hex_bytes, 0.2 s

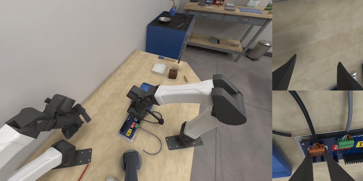R 23 605 306, -35 93 14, -37 0 -93, 25. L -306 511 277, 9 90 43, 75 -35 57, 75. Camera 1442, 0 76 65, 100 0 0

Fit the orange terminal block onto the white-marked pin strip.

8038018048037FC80BCE8800800800800800800000
